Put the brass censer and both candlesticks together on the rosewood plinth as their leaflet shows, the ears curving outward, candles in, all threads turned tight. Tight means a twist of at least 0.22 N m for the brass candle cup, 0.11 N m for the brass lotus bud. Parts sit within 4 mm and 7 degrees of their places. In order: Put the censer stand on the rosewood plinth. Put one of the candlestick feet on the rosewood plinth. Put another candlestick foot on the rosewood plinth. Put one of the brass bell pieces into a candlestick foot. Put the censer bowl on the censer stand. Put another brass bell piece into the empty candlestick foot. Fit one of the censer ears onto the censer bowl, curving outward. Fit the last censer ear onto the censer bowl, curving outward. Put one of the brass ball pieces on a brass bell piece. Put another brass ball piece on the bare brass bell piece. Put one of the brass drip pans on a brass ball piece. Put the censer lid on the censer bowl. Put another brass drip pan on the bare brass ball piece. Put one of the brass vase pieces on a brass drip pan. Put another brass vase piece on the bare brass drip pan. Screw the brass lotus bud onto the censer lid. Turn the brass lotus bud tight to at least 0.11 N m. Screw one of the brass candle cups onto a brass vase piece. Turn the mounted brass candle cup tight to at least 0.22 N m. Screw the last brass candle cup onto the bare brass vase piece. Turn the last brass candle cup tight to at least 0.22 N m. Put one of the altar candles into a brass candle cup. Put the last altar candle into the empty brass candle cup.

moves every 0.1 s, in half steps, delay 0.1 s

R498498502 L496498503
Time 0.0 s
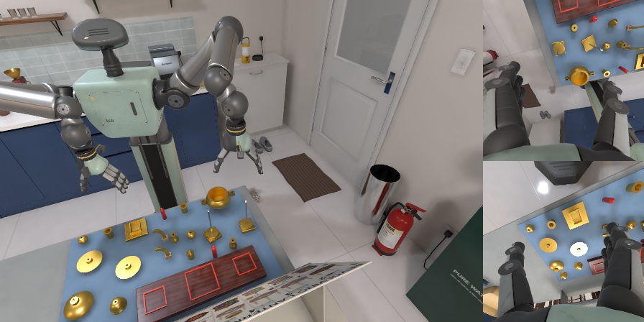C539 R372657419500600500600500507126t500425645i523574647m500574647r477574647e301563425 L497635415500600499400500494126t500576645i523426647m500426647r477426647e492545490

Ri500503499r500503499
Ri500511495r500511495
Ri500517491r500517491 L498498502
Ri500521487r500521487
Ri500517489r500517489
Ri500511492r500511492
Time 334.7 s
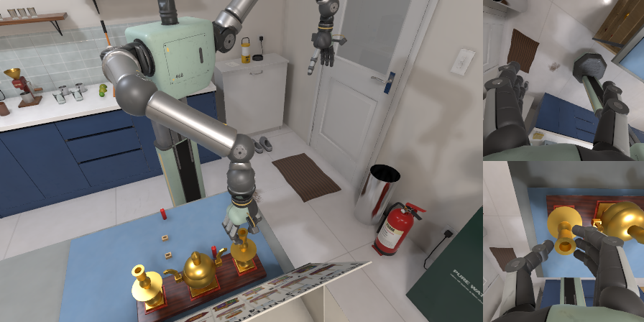C539 R501665372500600500422500437033t500476645i523521647m500527647r477523646e438559397 L589593537500600500431500427126t500576645i523426647m500426647r477426647e534504589

R496496503500424500500t500504501i500495500r500496501
R496498503500456500500t500505500i500495500r500496500
R496498501t500506500i500495500r500494500
Rt500506500i500495500r500494500
Rt500501500i500495500r500495500
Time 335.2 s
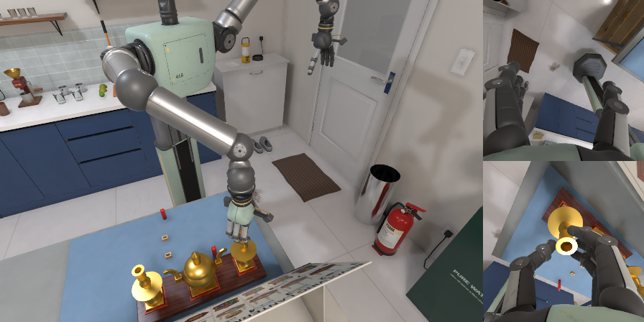C539 R501665373500600500457500409029t500481645i523514647m500527647r477517647e439556398 L590593537500600500431500427126t500576645i523426647m500426647r477426647e534504589

R496498499500504500500i500495500r500494500
Ri500495500r500494500
Rt500500499i500494500r500494500
R496500501500502498500r500494500
R496500501500504498500t500504498i500499499m500498499r500499499
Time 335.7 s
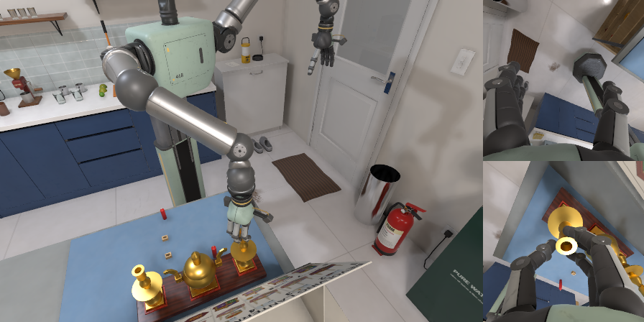C539 R501665373500600500456500410029t500481646i523507647m500527647r477509647e439556398 L590593537500600499431500427126t500576645i523426647m500426647r477426647e534504589

R496498501500506500500t500508498i500498499m500496499r500499499
R496498501500526500500i500499499
R498498500500550500500t500508498i500498499r500499499
R498498498500576500500m500495499
R499498496500598500500t500508497i500497498r500498499
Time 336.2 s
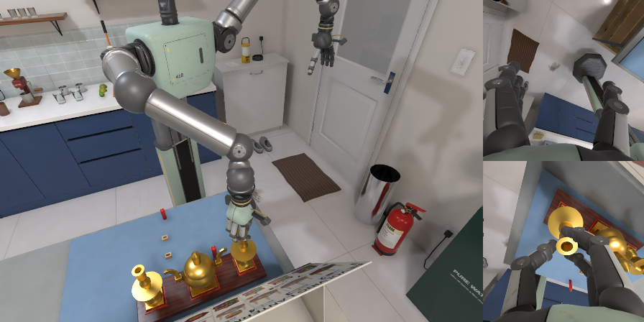C539 R501665373500600500433500426027t500483645i523506646m500527647r477506646e438559397 L590593537500600499431500427126t500576645i523426647m500426647r477426647e534504589

R497498496502604500500
R497498496500608500500i500498499m500494499
R495498497500608500500
R495498497500606500500
R493498497500606500500
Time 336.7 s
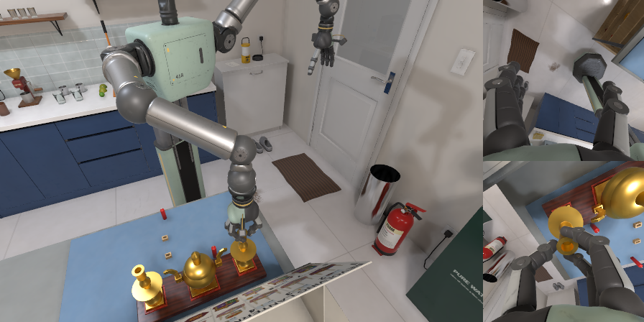C539 R502665371500600500401500515027t500483645i523505646m500527647r477505645e436566396 L590593537500600500431500427126t500576645i523426647m500426647r477426647e534504589

R494498499500606500500e503516504
R492500500500608500500e505502503
R492500500500608500500e505500503
R492498500500606500500t500509497m500492498e504508501
R492498500500606500500t500510496i500498499r500498499e504506501
